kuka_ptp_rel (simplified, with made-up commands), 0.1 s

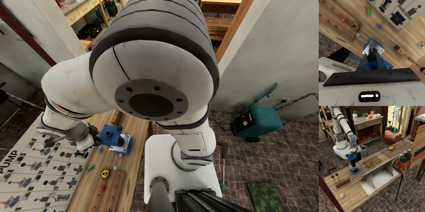R joints -81 16 117 1 47 140, 126 437 271, -1 0 -100, 86 51 -1, 25. Torso joints 532. Base. Camera -9 146 788, 52 -3 -85, -5 -100 0

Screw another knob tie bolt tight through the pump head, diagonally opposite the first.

PTP_REL {A1 0.00, A2 0.12, A3 -0.16, A4 -0.15, A5 0.15, A6 10.05}
GRIP(0.2)
